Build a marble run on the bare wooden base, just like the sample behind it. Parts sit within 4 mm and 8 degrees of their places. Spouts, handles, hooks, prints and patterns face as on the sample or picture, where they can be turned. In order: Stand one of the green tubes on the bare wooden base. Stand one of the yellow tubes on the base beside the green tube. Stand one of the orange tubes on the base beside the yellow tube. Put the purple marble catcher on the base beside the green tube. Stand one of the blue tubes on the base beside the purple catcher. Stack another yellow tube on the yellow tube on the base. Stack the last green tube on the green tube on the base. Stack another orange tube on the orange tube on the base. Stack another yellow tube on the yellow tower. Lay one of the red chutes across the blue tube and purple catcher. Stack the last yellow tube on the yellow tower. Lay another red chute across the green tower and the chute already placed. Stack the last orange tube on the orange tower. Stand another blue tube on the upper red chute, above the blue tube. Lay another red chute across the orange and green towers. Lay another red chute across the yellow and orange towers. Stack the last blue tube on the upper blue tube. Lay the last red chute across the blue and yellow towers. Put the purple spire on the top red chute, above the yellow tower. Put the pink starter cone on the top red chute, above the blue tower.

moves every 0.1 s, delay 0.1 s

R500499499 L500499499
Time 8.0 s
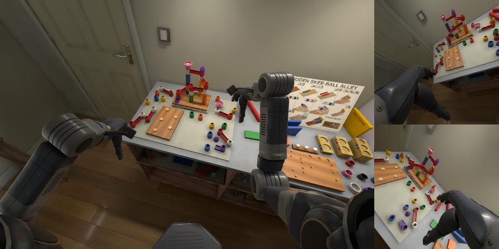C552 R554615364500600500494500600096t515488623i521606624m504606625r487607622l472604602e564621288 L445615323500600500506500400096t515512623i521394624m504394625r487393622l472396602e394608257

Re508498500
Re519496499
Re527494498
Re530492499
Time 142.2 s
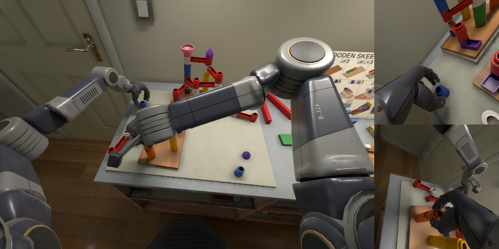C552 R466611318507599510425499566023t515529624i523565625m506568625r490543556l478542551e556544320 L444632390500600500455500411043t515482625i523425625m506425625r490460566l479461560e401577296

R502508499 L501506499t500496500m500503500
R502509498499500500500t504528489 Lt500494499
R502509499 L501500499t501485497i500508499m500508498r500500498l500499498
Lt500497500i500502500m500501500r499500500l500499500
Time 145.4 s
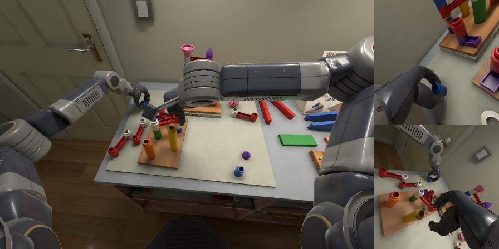C552 R497596336506600505452499587035t515522624i524572625m506572625r490540566l479539559e588541311 L445633390500600500455500411024t516471624i524432625m506432625r490457556l478458551e401576295

R546516523499516501500 L517462484t503472489i498516496m500515495
R545515523499516501500 L527461476e492477498
R545516523500516501500 L534466471
R546516523500516501500e522510484 L537472467
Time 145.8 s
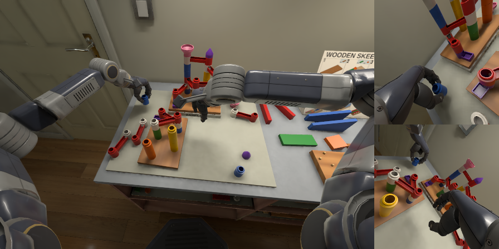C552 R517603347505600502474499597035t515522624i524572625m506572625r490540566l479539560e600546304 L453617383500600501455501411023t516470624i525433626m507433625r490457556l478458551e397567294

R546516523500516501500e518509485 L538475466
R545516523500516501500e517511486 L538476466
R545516523500516501500e515511487 L539476466
R546516523500515501500e512509488 L539477467
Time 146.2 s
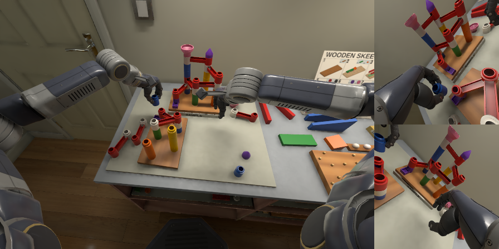C552 R537611357503600500498500600035t515522624i524572625m506572625r490540566l479539560e608550297 L470606369500600501455501411023t516470624i525433626m507433625r490457556l478458551e397559295

R545516523500514501500e511510489 L538478467
R544516523501513501500e510512490 L534481470
R542516522501512501500e508512492 L528485474
R537515519500510501500e504512496 L521491481
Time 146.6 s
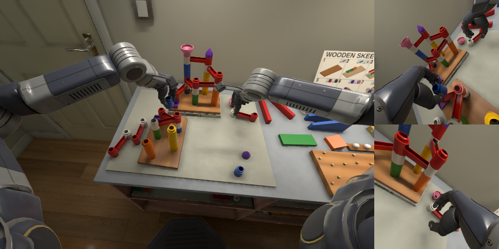C552 R556618368501600500519500598035t515522624i524572625m506572625r490540566l479539560e613555293 L485598356500600501455500411023t516470624i525433626m507433625r490457556l478458551e402552299

R529514515500508500500e501510499 L513498488
R520513510501506500500e501508499 L506502493
R511509506501504500500 L503500496
R505505502
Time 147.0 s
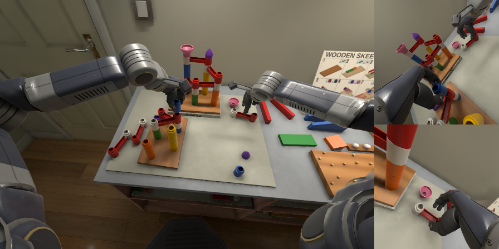C552 R568624374500600500530500595035t515522624i524572625m506571625r490540566l479539560e613558292 L491597351500600500455500411023t516470624i525433626m507433625r490457556l478458551e404551300

R501502500
R500500499
L499500499
hold
hold
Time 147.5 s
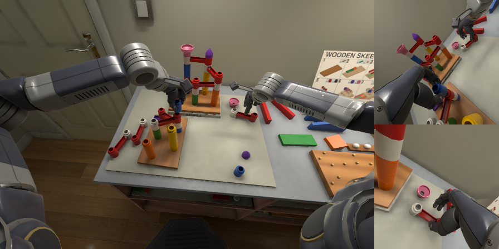C552 R569626375501600500531500595035t515522624i524572625m506571625r490540566l479539560e613559292 L491597351500600500455500411023t516470624i525433626m507433625r490457556l478458551e404551301

hold
Lt504471489i497516495m499514494
hold
R498499499 L498500498
hold
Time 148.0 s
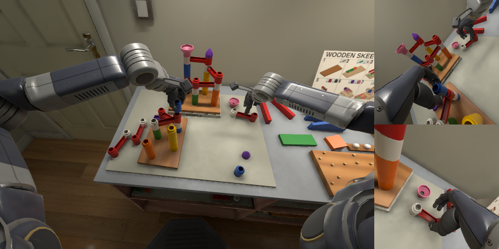C552 R568626375501600500531500595035t515522624i524572625m506571625r490540566l479539560e613559292 L491597351500600500455500411022t517470624i525433626m506433625r490457556l478458551e404551300

hold
hold
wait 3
R499502499 L498504500500500499500
R498506499500501501500 L498508500501500498500
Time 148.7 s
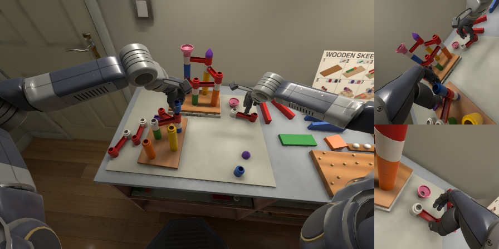C552 R568626375501600500531500595035t515522624i524572625m506571625r490540566l479539560e613559292 L491597351500600500455500411022t517470624i525433626m506433625r490457556l478458551e404552300

R498512499 L498511500
R499515499 L498511500
R500517499 L499510499
R500516499t500503500i500497500m500497500e497509503 L499508499
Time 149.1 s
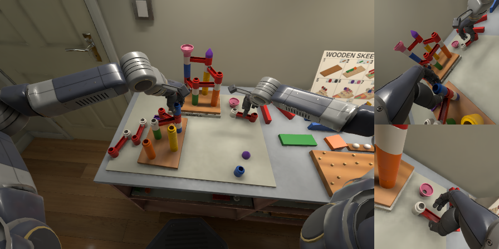C552 R568631375500600500531500595035t515522624i524572625m506571625r490540566l479539560e613563293 L490602351502600501455502411022t517470624i525433626m506433625r490457556l478458551e403555300

R500512498t501507499r500500499l500500499e498505502 L499507499
R500507499t500502500r499500500 L499508498e500501500
R500503499t500503500i500496500m500497500 L498510498
Rt500507499i500496499m500496499r500500499 L498510499499500500500t502472489
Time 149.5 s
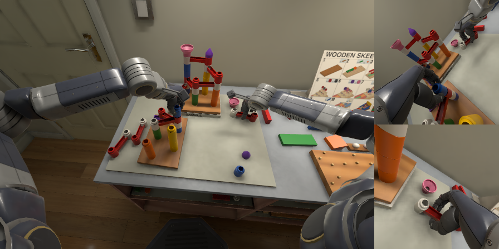C552 R568636375500600500531500595028t515526624i524569625m506569625r490540566l479539559e612565293 L490604351502600501455502411022t517470624i525433626m506433625r490457556l478458551e402556300

Rt500501500i500498500m500498500r501500500l500500501 L498508498
Rt500502501i500497501m500497501 L498508498
Rt500503500i500498500m500498500l501500500
Rt501515496i499492498m500493497r499500498l501500497
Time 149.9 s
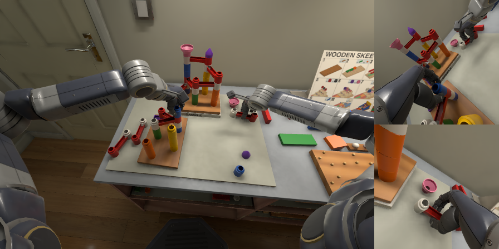C552 R568636375500600500531500595021t515529624i524565626m506565625r491540566l478539560e612565294 L490605352503600501455502411022t517470624i525433626m506433625r490457556l478458551e402556300

Rt500503499i500497499m500498499r499500500l501500500
Rt501512496i499492498m500493498r500500499l500500499
Rt502522492i498487496m499488496r500500497l500500498
Rt503528489i498485495m499486494r500500497
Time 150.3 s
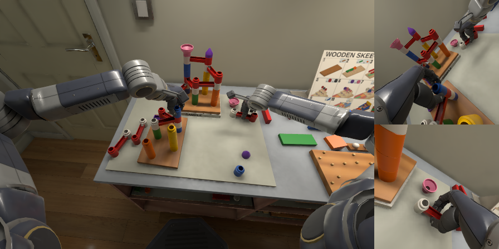C552 R568636375500600500531500595016t515532623i524563625m506563625r490540565l479539558e612565294 L490605352503600501455502411022t517470624i525433626m506433625r490457556l478458551e402556300

Rr500500497l501500497 Lt501472489
Rr500500497
Rm500488495l501501498
Rt503525490i498487495m500489495r500500497l500500498
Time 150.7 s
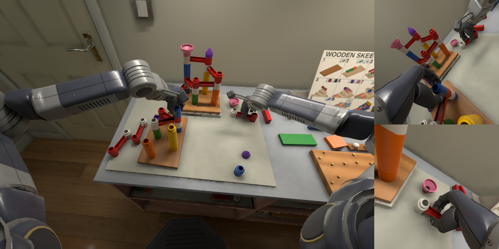C552 R568636375500600500531500595015t515532624i524562625m506562624r490540560l479540555e612565294 L490605352503600501455502411022t517470624i525433626m506433625r490457556l478458551e402556300

Rt502523491i498488496m499489496l500500498
Rt502521492i498489496m499490496r500501498l500500498
Rt502520493i498489497l500501498
Rt502519493i498490497m500491496r500501499
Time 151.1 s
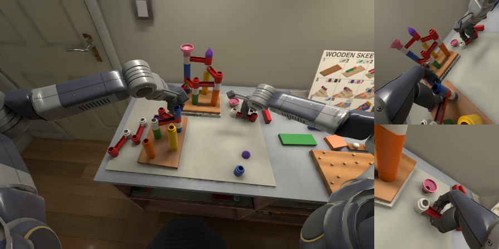C552 R568636375500600500531500595015t515532624i524562625m506562625r490540558l479540552e612565294 L490605352503600501455502411022t517470624i525433626m506433625r490457556l478458551e402556300

Rt502519494r499501499l500501499
R500500501t502518494l500501499
Ri499490497m499492497r500501499
R499500500t502517494i499491497r500501499 Lt500472489
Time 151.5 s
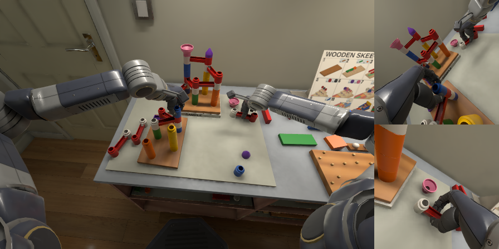C552 R568636376500600500531500595015t515532624i523562625m507562625r490541557l478541551e612565294 L490605352503600501455502411022t517470624i525433626m506433625r490457556l478458551e402556300

Rr500502499
R499498499 L498507499t500478492i497512496m500510496
R499488499 L499504499t500493498i499504499m500503499
R497476498500499500500t502518494i499490497m499491496 L499500499500500500500t500501500i500499500m500499500
R486467494500494500500e501480500 L499499499t500502500i501498500m500498500
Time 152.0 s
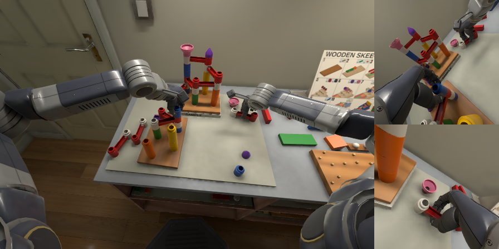C552 R568633375500600500531500595015t515532624i524562625m506562625r490543556l478542551e613562293 L490605352502600501455502411024t517471624i524432625m506433625r490457556l478458551e402556300

R473463488500488500500e500477500 L499499499t500502500i500497500m500497500e500499500
R463466484500484500500e497481503 L499498498t500503500i500496500m500496500
R459473481500482500500e496487504 L499495498t499509500i500493500m500492500r500502503l500500503
R457478481500482500500e496490505 L499486499i500495500m500495501l500501503
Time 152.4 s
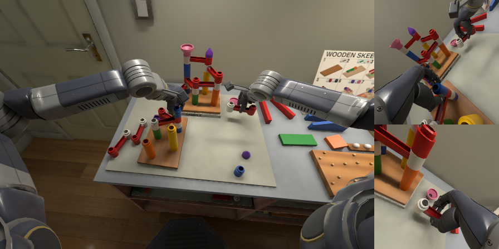C552 R556619370500600500513500599015t515532624i524562625m506562625r490543556l478542551e613554293 L490604351503600501455502411032t517475624i524428626m506429625r490457556l478458551e402555299

R459482482500482500500e494492507 L497479500500501500500t499502501i499502500m500501501r500502507l501502506
R460484483500481500500e494493507 L486478503500507500500t499498500i499504500r500500504
R461483483500481500500e493494508 L474483505500513500500t499497500r500500503l500500503
R462484483500481500500e491494509 L467494507500516500500r500500502l500500502
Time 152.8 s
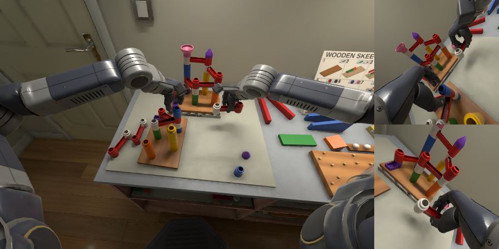C552 R538611362500600500485500599015t515532624i524562625m506562625r490543556l478542551e609551296 L486597352502600501449502414036t516479624i524428626m506428626r490459562l479461557e398553296

R463484484500481501500e492494508 L467505507500518500500r500500502
R465485484500482501500 L469511506500519500500m501500500r500500502
R465485484500482500500 L472512505500519500500r500500502l501500501
R465485485500481500500 L473512503500518501500
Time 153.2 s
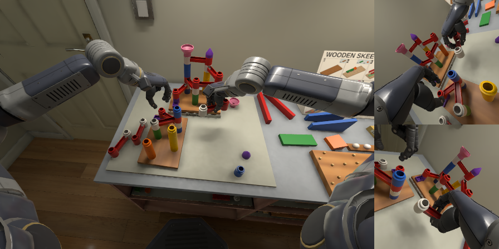C552 R523604355500600500458500591015t515532624i524562625m506562625r490543556l478542551e606548300 L473599355503600500428502431035t515478624i524428625m506428626r490459565l478461559e392562289

R465485485500481500500e486497513 L474512502500518501500r500501501
R466485484500482500500e485496513 L475512499500519501500
R465485484499482500500e484498514 L475513497501519501500
R465485484499481501500e481501515 L476512495501518500500
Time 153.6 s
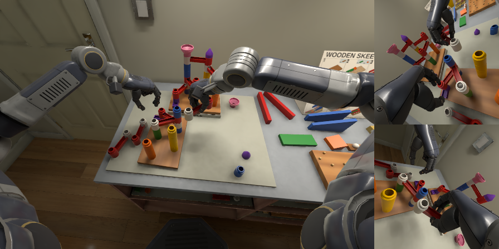C552 R507598348500600500434500575015t516532624i524562625m506562625r490543556l478542551e599547305 L461604356502600499412501453035t515478624i524428625m507428626r490460566l479461559e390570286

R464484484500481501500e479500515 L477512492500518500500
R463484483500482500500 L478512490500519501500
R463483483500482500500 L479512488500519501500
R461484483500482500500 L479511486501518501500
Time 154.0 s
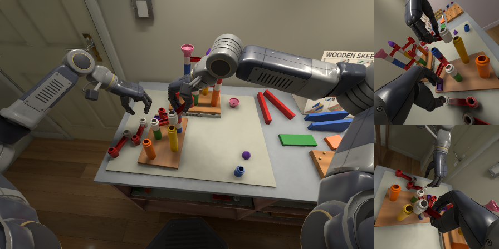C552 R491591341500600500416501554015t516532624i524562625m506562625r490543556l478542551e588547312 L451610352501600499402501479035t515478624i524428625m507428626r490460566l479461559e389574284

R459487482500482501500e466501516 L480512484501518501500
R459497481500482501500e467503514 L481512482500518500500
R462508482500483501500 L481512480500518500500
R474520487500487500500 L480513478500518501500e496502493
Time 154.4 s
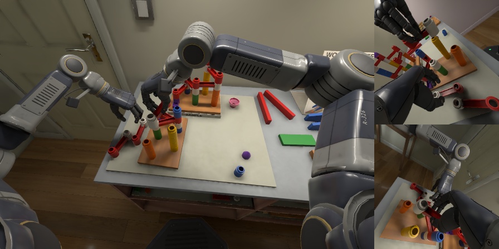C552 R474588334500600500404500529015t516532624i524562625m506562625r490543556l478542551e574548318 L442615345501600500400501506035t515478624i524428625m507428626r490460566l479461559e388577280

R487525493500490500500 L480514478500518501500e496502493
R496521497500493501500 L482515479500516501500e497504494
R500514499500496501500 L485515482500514501500e498505494
R502507499 L489512487500510500500e499503497
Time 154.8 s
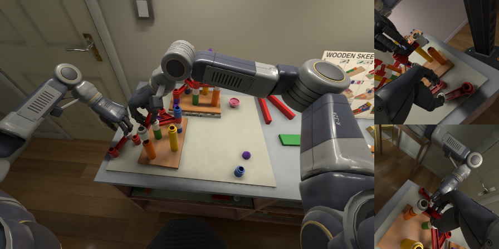C552 R468597331500600499401500515015t516532624i524562625m506562625r490543556l478542551e571555320 L434622336500600500405500531035t515478624i524428625m507428626r490460566l479461559e386579276

L494509492500506500500
R501500499 L498505496
Rt501518494i498489496m500492497
hold
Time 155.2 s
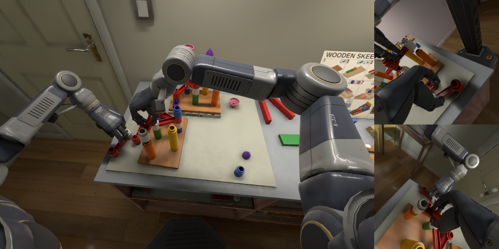C552 R468599331500600499401500514015t516532624i524562625m506562625r490543556l478542551e571555320 L431625334500600500408500539035t515478624i524428625m507428626r490460566l479461559e386580275

hold
hold
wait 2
R502499498 L502499499
hold
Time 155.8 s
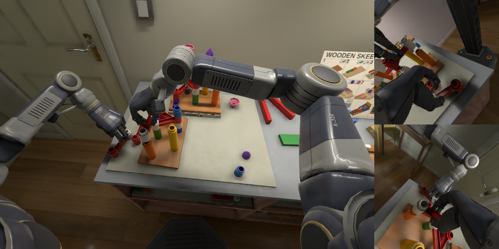C552 R468599331500600499401500514015t515532624i524562625m506562625r490543556l478542551e571555320 L431625334500600500408500539035t515478624i524428625m507428626r490460566l479461559e386580275

R502499498
hold
hold
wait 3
R500503500500500501500 L501503500
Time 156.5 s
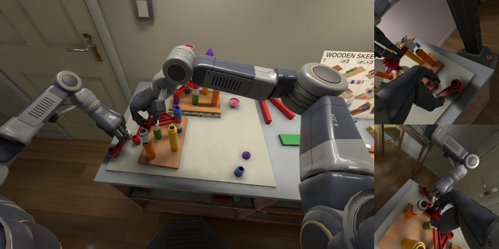C552 R468599331500600499401500514015t515532624i524562625m506562625r490543556l478542551e571555320 L431625334500600500408500539035t515478624i524428625m507428626r490460566l479461559e386580275

R500507500500501502500 L501507500500500501500
R500509500500501503500 L502512499
R501508499500501502500 L502515499
R501508499 L501517499
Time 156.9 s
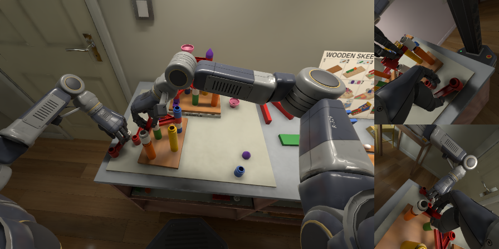C552 R467602331497600499401497516015t515532624i524562625m506562625r490543556l478542551e572558320 L431630334499600500408500539035t515478624i524428625m507428626r490460566l479461559e387582275

R501507499 L501517499t500497500i500503500m500503500
R501507499 L501512499t500494499i500504499m500504499
R501507499 L501506499t500498500i500503500m500504500
R502507499 L501503499i500501500m500501500
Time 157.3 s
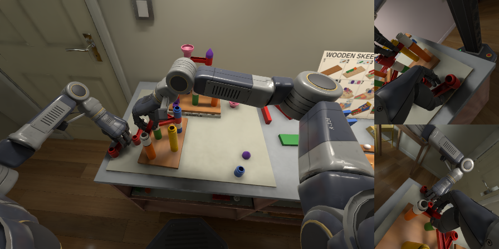C552 R467606331497600499401497516015t515532624i524562625m506562625r490543556l478542551e572560320 L431636334499600500408499539027t515474624i524432625m507432625r490460566l479461559e388585275

R502507499 Lt501492498i500504499m499505498r500500499l500500499
R502507499500500499500 L501499499t500498500i500502500m500502500r500499500l500501500
Rt503520493i497489496m500491496 Lt500496499i500502499m500503499r500500499
Rt503521493 Lt501489498i499506499m500506499r500500498l500500498
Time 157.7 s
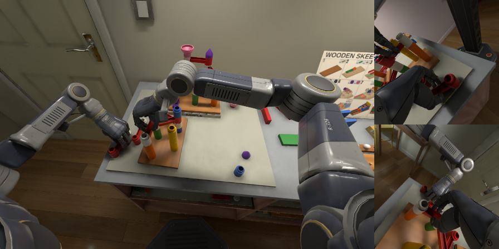C552 R467606332497600499401497516015t515532624i524561625m506562624r490543556l478542551e572561320 L431636334499600500408499539022t515471623i524434625m506435625r490460566l479461559e388585276

Rt503521492i498488496 Lt500500501i500500501m500500501r500500501l500500501
Rt503523491m500490496 Lt500493499i500503500m500504499r500500499l500499500
Rt503524491 Lt501482494i499508497m499509496r500499498l500499498
Ri498487496 Lt502478492i499511496m499511495r500500497l501500497
